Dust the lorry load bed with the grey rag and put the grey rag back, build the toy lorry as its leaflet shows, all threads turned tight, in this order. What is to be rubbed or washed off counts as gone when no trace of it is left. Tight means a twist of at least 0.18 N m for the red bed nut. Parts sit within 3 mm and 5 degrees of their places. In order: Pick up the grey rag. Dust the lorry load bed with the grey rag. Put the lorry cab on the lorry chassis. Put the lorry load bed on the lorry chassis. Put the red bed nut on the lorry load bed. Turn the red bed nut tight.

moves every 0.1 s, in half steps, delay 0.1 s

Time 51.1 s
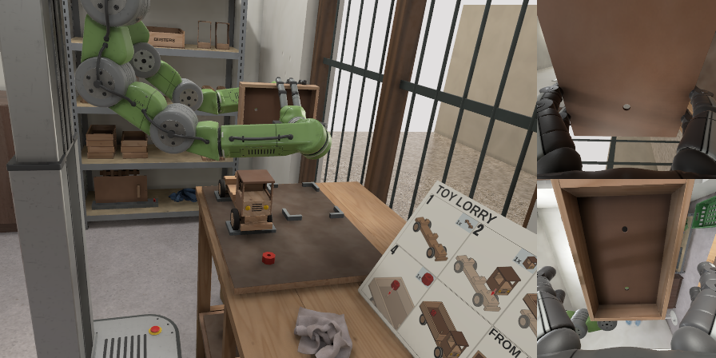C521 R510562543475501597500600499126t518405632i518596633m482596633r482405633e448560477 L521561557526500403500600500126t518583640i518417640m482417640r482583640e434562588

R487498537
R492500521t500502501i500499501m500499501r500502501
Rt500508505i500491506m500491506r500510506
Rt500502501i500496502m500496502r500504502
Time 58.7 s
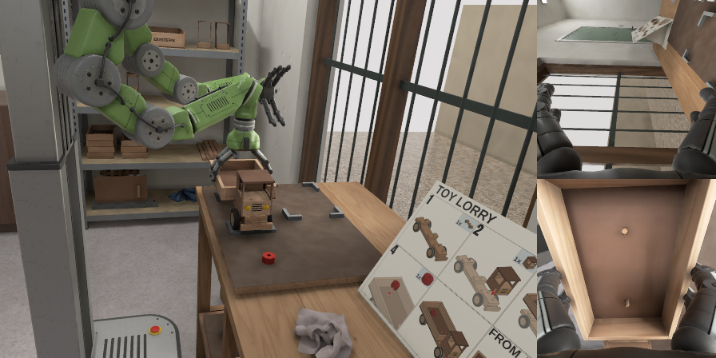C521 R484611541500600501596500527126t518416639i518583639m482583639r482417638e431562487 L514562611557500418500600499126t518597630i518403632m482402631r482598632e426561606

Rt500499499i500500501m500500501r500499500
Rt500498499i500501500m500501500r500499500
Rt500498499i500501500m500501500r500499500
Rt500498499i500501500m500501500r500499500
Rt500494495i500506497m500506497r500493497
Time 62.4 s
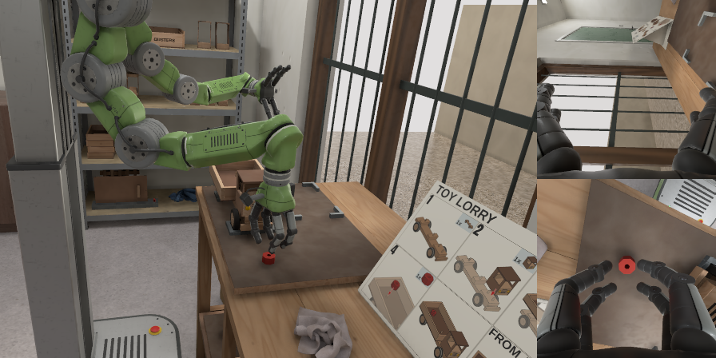C521 R507619464500600501438500578030t518474647i518520646m482520646r482479646e432569474 L514561611557500418500600499126t518597630i518403632m482402631r482598632e426560606

Rt500501501i500507502m500507502r500494502 L498498499
hold
Rr500492502
hold
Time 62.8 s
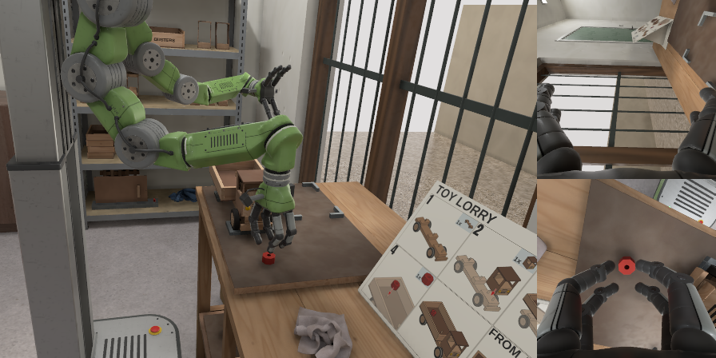C521 R507619464500600500438500578028t518477647i518521646m482521646r482479646e431569474 L514561611557500418500600499126t518597630i518403632m482402631r482598632e426560606

R498500499
hold
R498500499
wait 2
R497520501499498502500
R496540500t500504500i500497500m500497500r500503500
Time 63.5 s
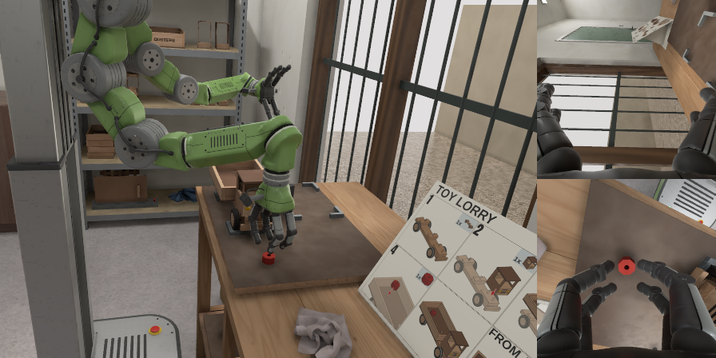C521 R507620464500600500438500578030t518477647i518523647m482523647r482477647e431569474 L514561611557500418500600499126t518597630i518403632m482402631r482598632e426560606

R498546499t500506500i500495500m500495500r500505500
R499540497t500506500r500505500
R498524499499500497500t500506500i500495500m500495500r500505500
Rt500506500i500495500m500495500r500505500
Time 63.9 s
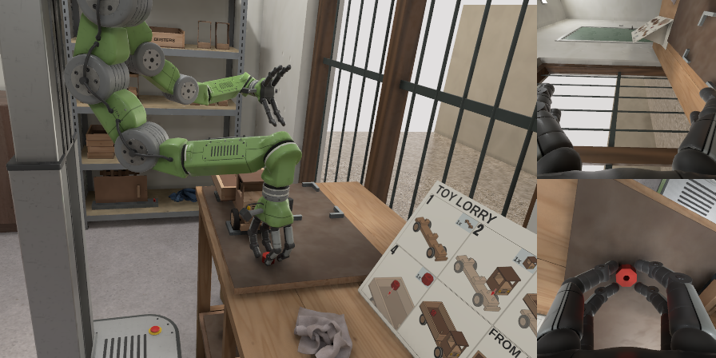C521 R507629464499600500437499578020t518483647i518518647m482519647r482481647e431571474 L514561611557500418500600499126t518597630i518403632m482402631r482598632e426560606

Rt500506500i500495500m500495500r500505500
Rt500506500i500495500m500495500r500505500
Rt500506500i500495500m500495500r500505500
Rt500506500i500495500m500495500r500505500
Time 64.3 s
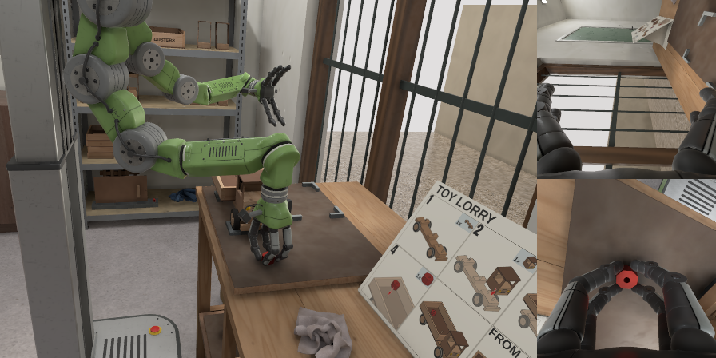C521 R507629464500600500437500578007t518490647i518513647m482514647r482487647e430571474 L514561611557500418500600499126t518597630i518403632m482402631r482598632e426560606

Rt500503499i500497499m500496499r500504499
Rt500507496i500489495m500489495r500511495
R498496499t500511493i500483491m500481490r500518490
R500474500500498500500t500512493i500482491m500479489r500520490e507500500
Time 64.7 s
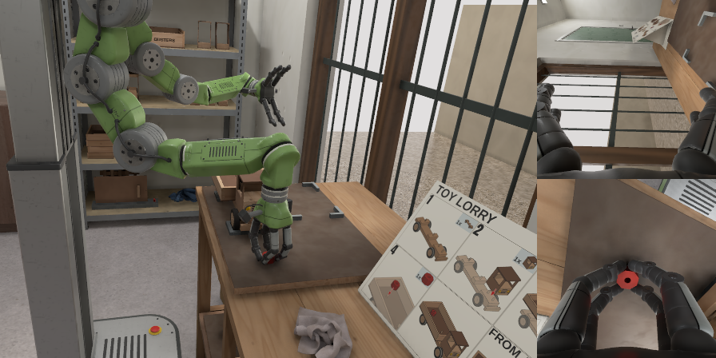C521 R507629464500600500437500578000t519494646i518509646m482511646r482490646e430571474 L514561611557500418500600499126t518597630i518403632m482402631r482598632e426560606

R505450503500494500500t499512494i500483492m500483492e513496498
R520430517500482500500
R537422532500468500500
R553430547501452503500i500484492
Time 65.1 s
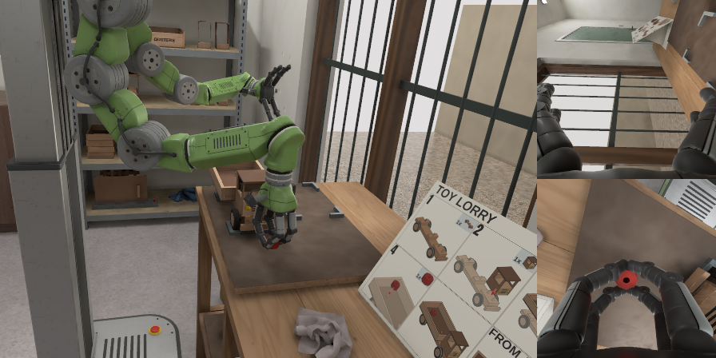C521 R510618467500600499431501572000t520496645i518508645m482505644r482494644e433570474 L514561610557500418500600499126t518597630i518403632m482402631r482598632e426560606

R563442558501442503500
R559448565502438501500
R546452571500438500500
R526458580501438498500
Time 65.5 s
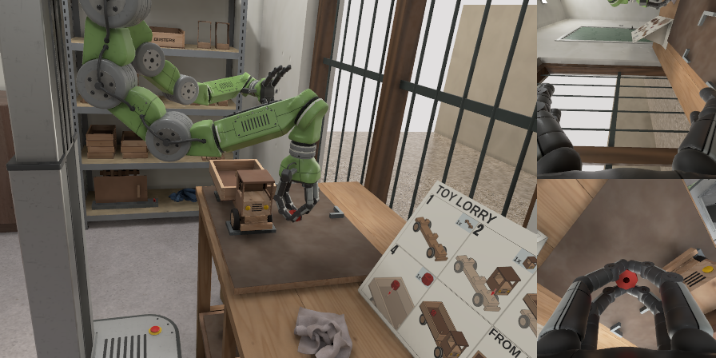C521 R522606480499600499407500537000t520496645i518508645m482505644r482494644e446564476 L515561611557500418500600499126t518597630i518403632m482402631r482598632e426560606

R510464586503438499500
R492470594502440501500e508474529 Le502500501
R480476598500440500500e497470531 Le502502501
R470480599502438501500e491476530 Le503502502
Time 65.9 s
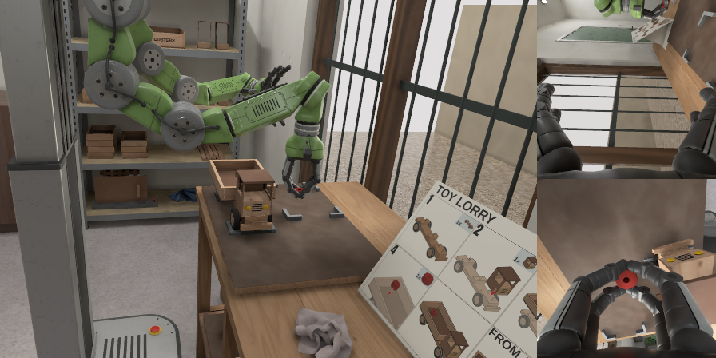C521 R523599499499600499400499493000t520496645i518508645m482505644r482494644e452559482 L514561611557500418500600499126t518597630i518403632m482402631r482598632e425561606

R465482596502438501500e489480529 Le503504502
R457484593503438499500
R450488589503440499500
R443492585502440501500
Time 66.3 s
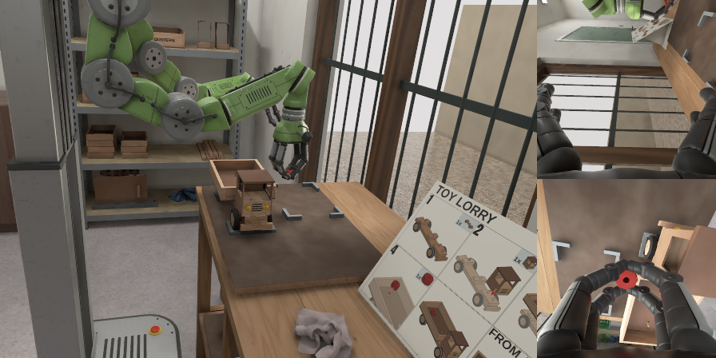C521 R515596519500600499414500449000t520496645i518508645m482505644r482494644e449555488 L514561611557499418500600499126t518597630i518403632m482402631r482598632e426562606

R437494579502438501500
R429496576502438501500
R423500572502440501500
R419502570501440503500
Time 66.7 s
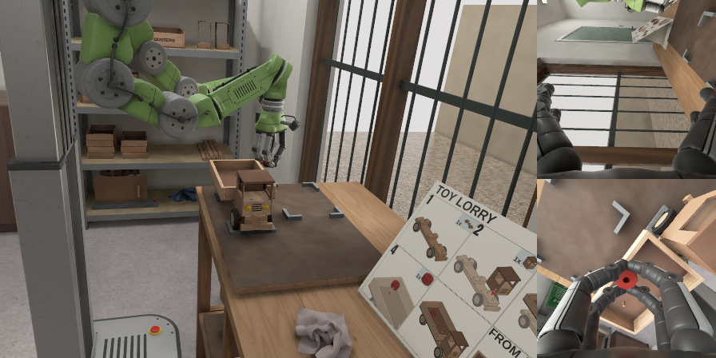C521 R502595537500600499445500417000t520496645i518508645m482505644r482494644e443556493 L514561611557500418500600499126t518597630i518403632m482402631r482598632e426561606

R419504567501440503500
R422504565502442501500
R429510557502446501500
R450526540502462501500
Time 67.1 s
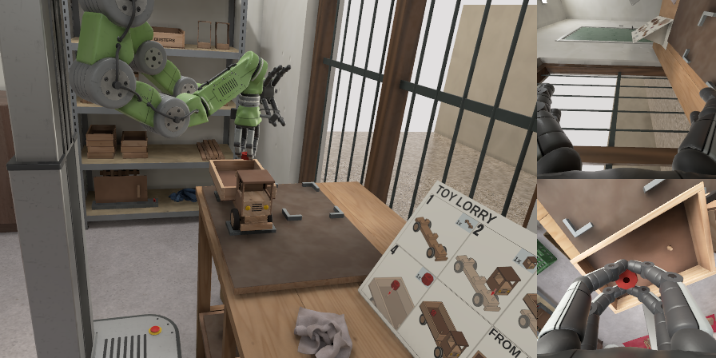C521 R485596551500600499485499401000t520496645i518508645m482505644r482494644e438557496 L514561611557500418500600499126t518597630i518403632m482402631r482598632e426561606

R471542520502480501500
R489546507
R497542501502498501500
R499526497
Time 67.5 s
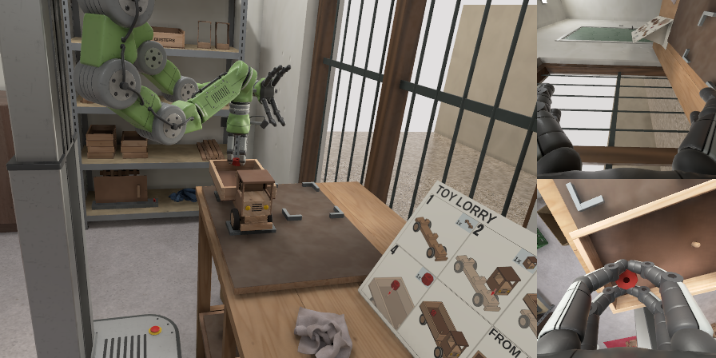C521 R480604556500600499499499400000t520496645i518508645m482505644r482494644e435562497 L514561611557500418500600499126t518597630i518403632m482402631r482598632e426561606

hold
R498500496
hold
hold
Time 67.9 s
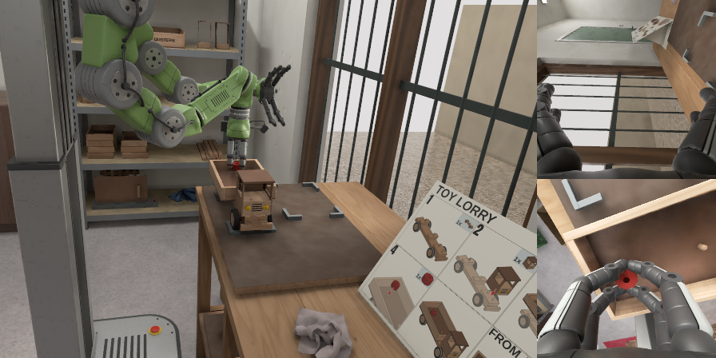C521 R480607556500600500499500400000t520496645i518508645m482505644r482494644e435564496 L514561611557500418500600499126t518597630i518403632m482402631r482598632e426561606

R498502496499500502500
R498508496497500505500
R498512496497500505500
R498514496498500503500
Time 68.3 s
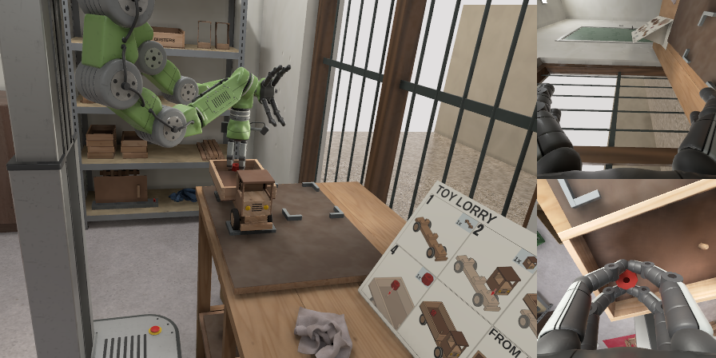C521 R480608555497600498499498400000t520496645i518508645m482505644r482494644e435564497 L514561611557500418500600499126t518597630i518403632m482402631r482598632e426561606

R499516497
R499518497
hold
hold
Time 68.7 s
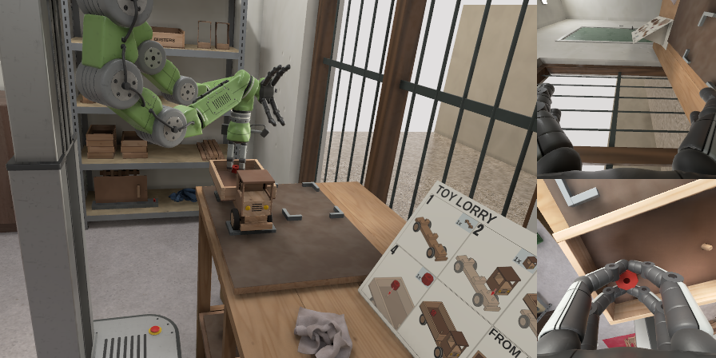C521 R480609556497600498499498400000t520497644i518508645m482505644r482494644e436564497 L514561610557499418500600500126t518597630i518403632m482402631r482598632e426561606

hold
R499502494
R499490494
R499488497
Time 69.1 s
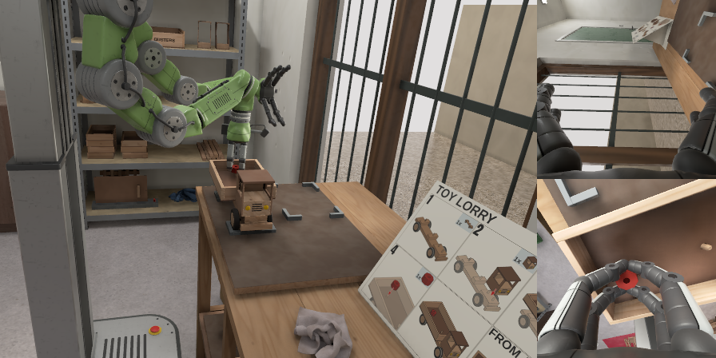C521 R480609555497600497499497400000t520497644i518508645m482505644r482494644e436564497 L514562611557500418500600499126t518597630i518403632m482402631r482598632e426561606

hold
hold
hold
hold
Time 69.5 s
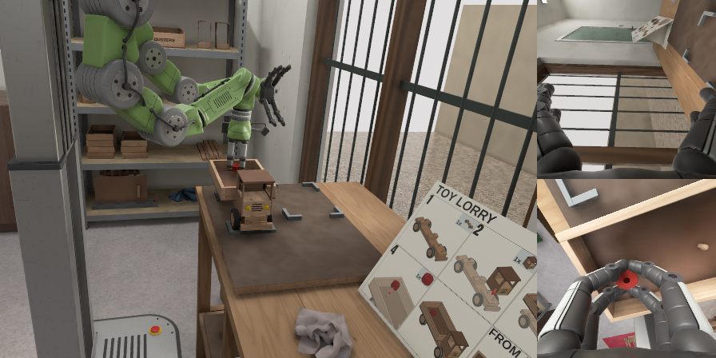C521 R480608555497600497499497400000t520497644i518508645m482505644r482494644e436563497 L514561611557500418500600499126t518597630i518403632m482402631r482598632e426562606

hold
R501504498498500503500
R498508499496500502500
R498514499
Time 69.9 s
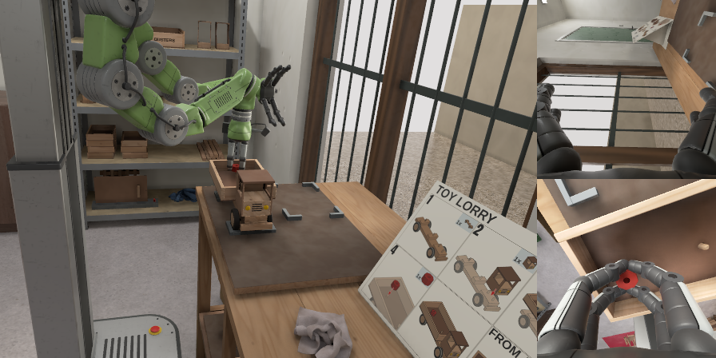C521 R480609555495600496499496400000t520497644i518508645m482505644r482494644e436563498 L514561611557500418500600499126t518597630i518403632m482402631r482598632e426561606

R497518498498500499500
R498516496
hold
hold
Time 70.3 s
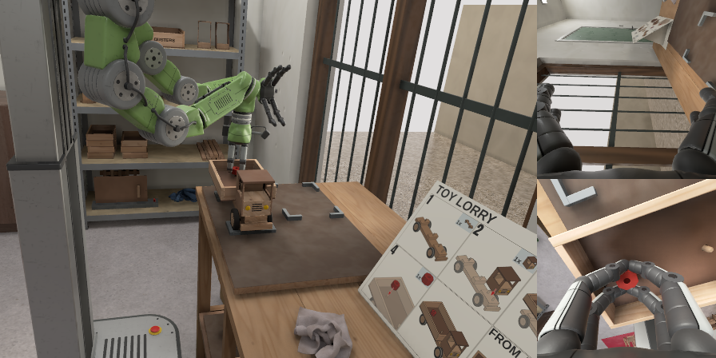C521 R480611556496600495499495400000t520498644i518508645m482505644r482494644e437564498 L514561611557500418500600499126t518597630i518403632m482402631r482598632e426561606

hold
R497504498499514502500
R497502498499532502500
R497502498501554503500
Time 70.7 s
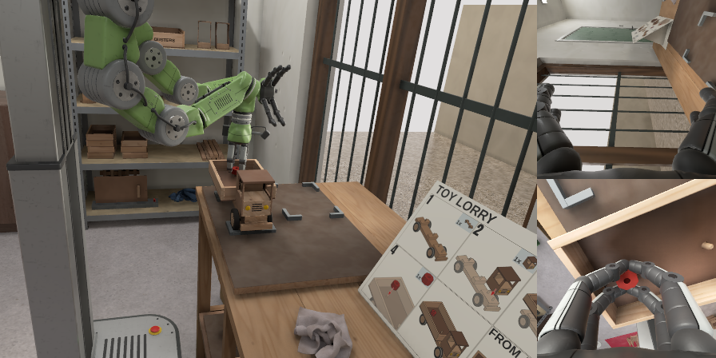C521 R480611556495600495489495401000t520498644i518508645m482505644r482494644e437563498 L514561611557500418500600499126t518597630i518403632m482402631r482598632e426561606

R497502498502572501500
R498502499500594500500
R498502499499610502500
R498502499499616502500
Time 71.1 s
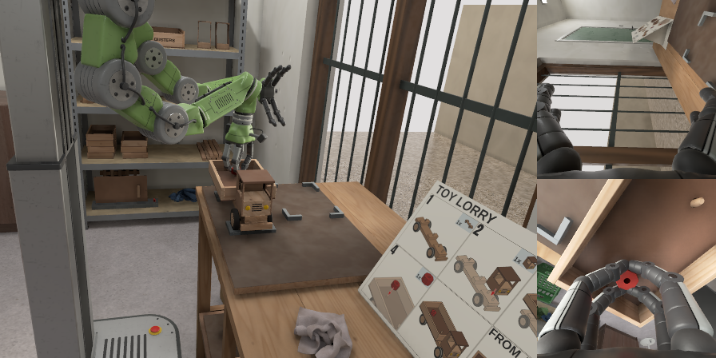C521 R480611556493600499432495427000t520498644i518508645m482505644r482494644e436561497 L514561611557500418500600499126t518597630i518403632m482402631r482598632e426561606

R500502500499618502500
R500502500500618500500
R500502500500618500500
R500502500500616500500e492496490
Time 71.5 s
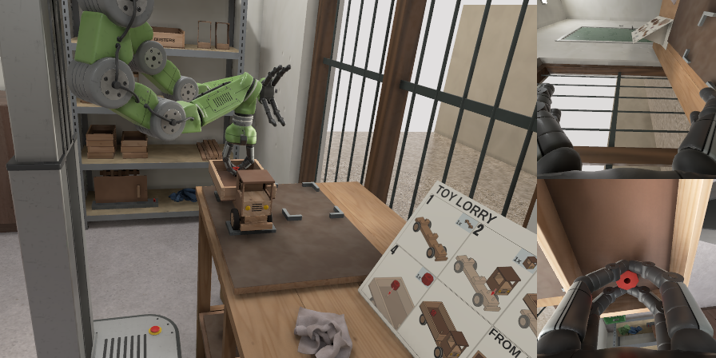C521 R480611556494600503400495492000t520498644i518508645m482505644r482494644e435559495 L514561610557500418500600499126t518597630i518403632m482402631r482598632e426561606

R500502500500618500500
R502502501500618500500
R500502500500618500500
R501502498500618500500
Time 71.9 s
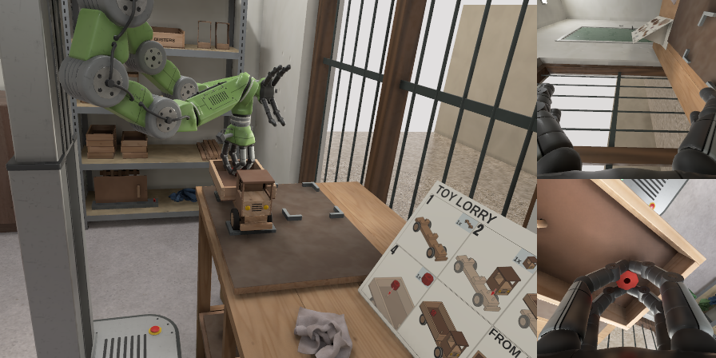C521 R480611556499600506429495570000t520498644i518508645m482505644r482494644e433557493 L514561611557500418500600499126t518597630i518403632m482402631r482598632e426561606

R501502498500618500500
R501502498501616498500
R499502497501618498500e496494500
R500502496500618500500
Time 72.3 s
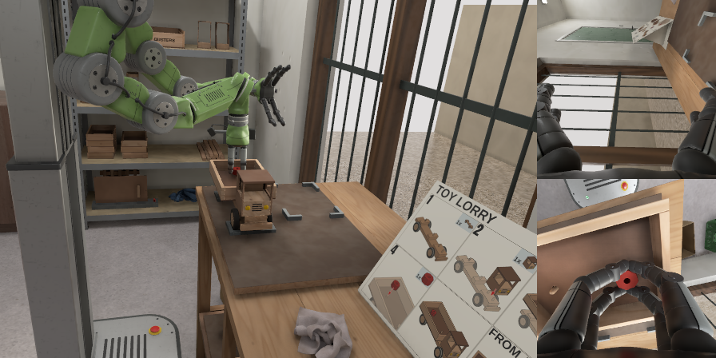C521 R480611555504600505505495600000t520498644i518508645m482505644r482494644e432555491 L514561611557499418500600499126t518597630i518403632m482402631r482598632e426561606

R500502496500618500500
R498502496500618500500
R498502496500618500500
R498502496498616499500
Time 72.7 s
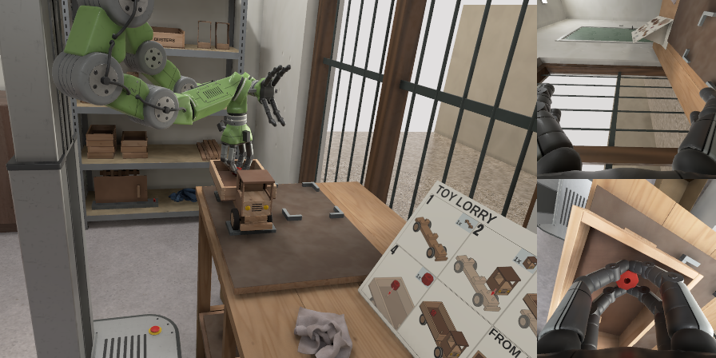C521 R480611555505600500579496562000t520498644i518508645m482505644r482494644e432552492 L514561611557500418500600499126t518597630i518403632m482402631r482598632e426561606

R496502495498616499500
R496502495500616500500
R496502495500616500500e510486511
R496502495497618501500
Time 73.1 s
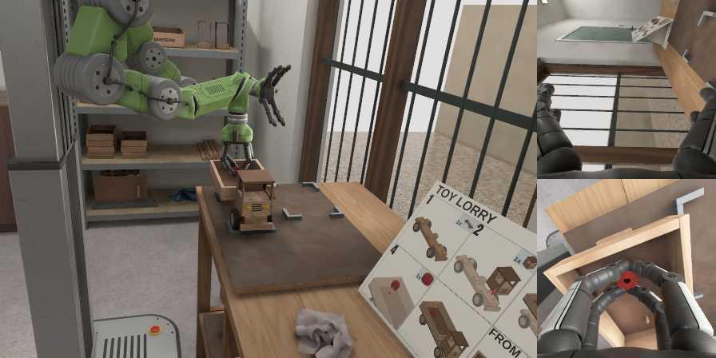C521 R480611555503600496598496482000t520498644i518508645m482505644r482494644e433547495 L514561611557500418500600499126t518597630i518403632m482402631r482598632e426562606

R496502495497614501500
R496502495500596500500
R496502495500574500500
R496502495499542502500
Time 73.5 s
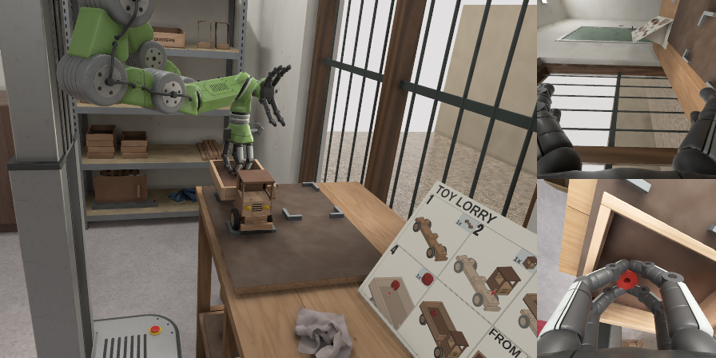C521 R480611555499600494560496420000t520498644i518508645m482505644r482494644e435543496 L514561611557500418500600499126t518597630i518403632m482402631r482598632e426561606

R496502495497516501500
hold
hold
R496500495t499508496r500514493
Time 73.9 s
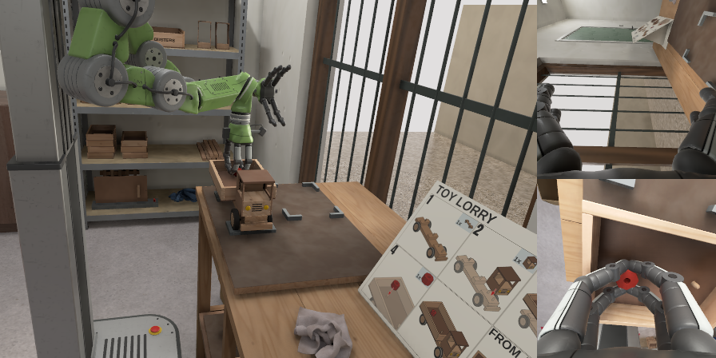C521 R480611555499600494549495413000t520498644i518508645m482505644r482494644e435542497 L514561611557500418500600499126t518597630i518403632m482402631r482598632e426561606

R496496495t499503498i500489495m500492496r500509496
R496484495500496500500t499493501i500500499m500503500r500498500e500506500 Le500498500
R498470496500486500500t499487502i500507501m500510502r500491502e500506500
R498466496502460501500t499486503i500509502m500512503r500490502e500506500 Le502498501
R498472499502432501500t498489502i500508502m500511502r500491502e498506499
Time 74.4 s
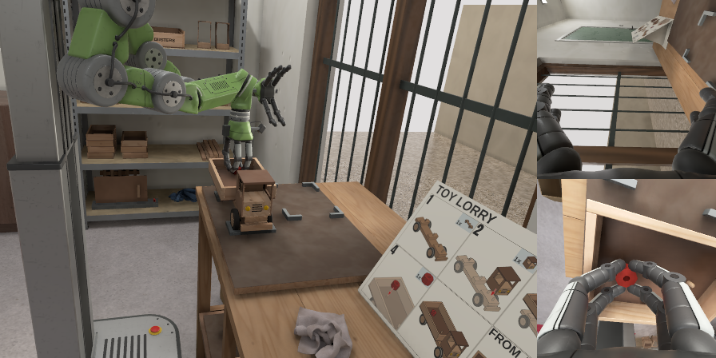C521 R480608555499600494556495417007t520489646i518512646m482511645r482489646e435543496 L514561611557500418500600499126t518597630i518403632m482402631r482598632e426562606

R498488496500410500500t499495501i500504501m500505501r500495501e497516498 Le502500501
R500496496500396500500t499500500i500501500m500501500r500499500
R502500497500390500500
R502500497500388500500i500499500
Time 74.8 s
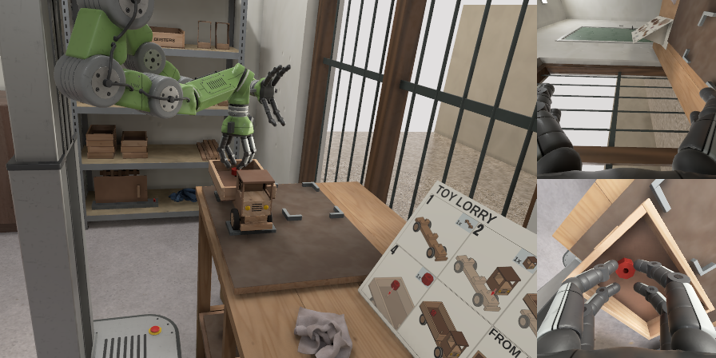C521 R480605555503600495595496470019t518482647i518517647m482518647r482483647e434546495 L514561611557499418500600499126t518597630i518403632m482402631r482598632e426562606

R499500497500388500500
R499500497502388501500
R499500497502388501500
R501498498500388500500
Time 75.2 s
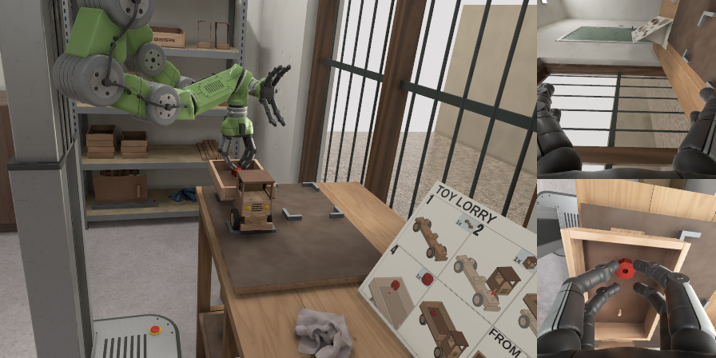C521 R480605555505600499587496549017t518483647i518516647m482517647r482483647e432550493 L514561611557500418500600499126t518597630i518403632m482402631r482598632e426562606

R501500498501388498500
R501500498502388501500
R501500498500388500500
R500498500501388498500
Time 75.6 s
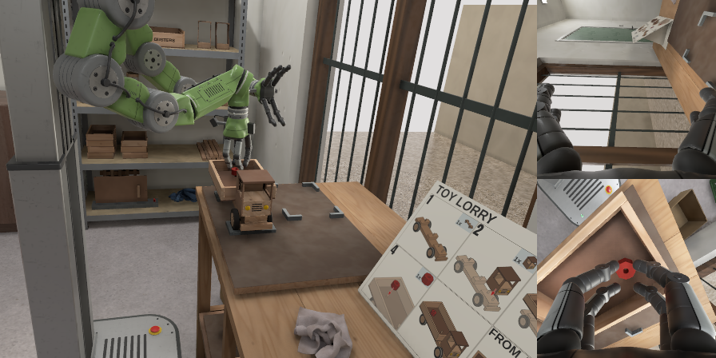C521 R481606555504600504523495597017t518483647i518516647m482517647r482483647e432554492 L514561611557500418500600499126t518597630i518403632m482402631r482598632e426562606

R499498502502388501500
R498498499500388500500
R498498499501388498500
R498500499500388500500
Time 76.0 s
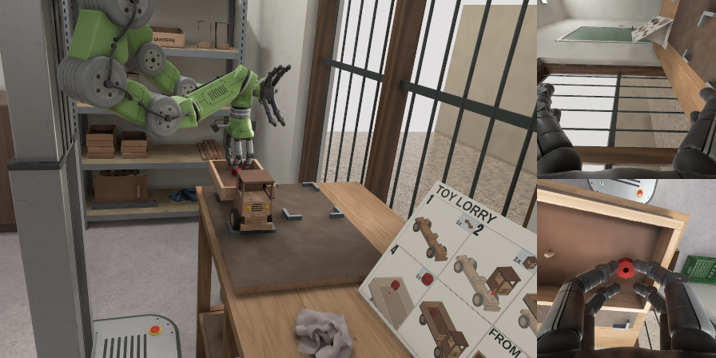C521 R481605556500600506444495583017t518483647i518516647m482517647r482483647e433556492 L514561611557500418500600499126t518597630i518403632m482402631r482598632e426562606

R498500499500388500500e513514513 Le502496501
R497498501502388501500
R497498498502388501500
R497500498501392498500
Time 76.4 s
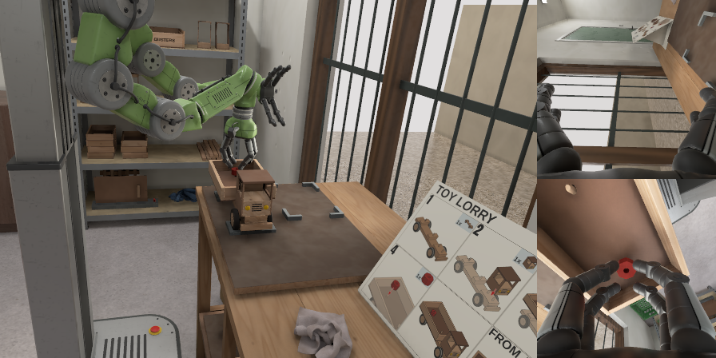C521 R480605556495600505401494516017t518483647i518516647m482517647r482483647e435559494 L514561611557500418500600499126t518597630i518403632m482402631r482598632e426561606

R497506498501406498500
R497512498500424500500
R498518496500454500500
R498522499500482500500t500503500i500497500m500497500r500503500
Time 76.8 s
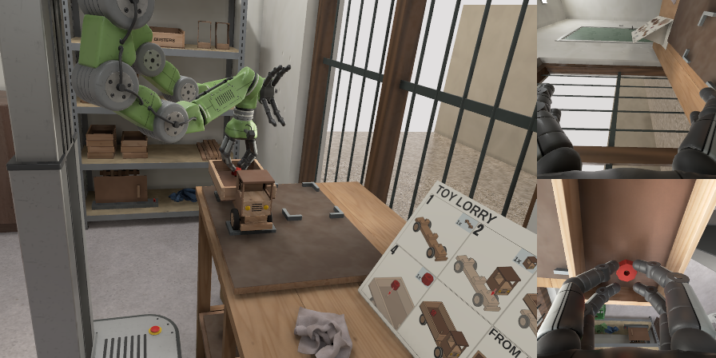C521 R480607556493600501411494454017t518483647i518516647m482517647r482483647e437561497 L514561611557500418500600499126t518597630i518403632m482402631r482598632e426561606

R498516499500498500500t500506500i500494500m500495500r500505500
R499506497501506498500i500499500m500495500
R497500498503510499500t500500499m500495500r500505500
R497500498500516500500t500499499m500495500r500505500
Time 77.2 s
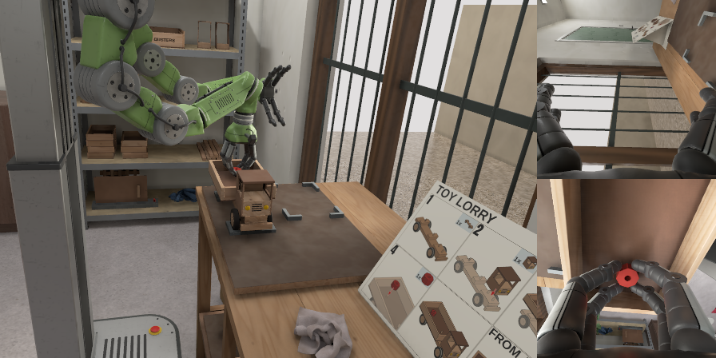C521 R480610556493600501412495453012t518487647i518515647m482513647r482487647e436562496 L514561611557500418500600499126t518597630i518403632m482402631r482598632e426561606

R498500499500534500500m500495500r500505500
R498500499500556500500m500494500r500505500
R499498497500584500500m500494500r500505500
R501498498500604500500t500505498i500491497m500493497r500506497e494498491 Le502496501
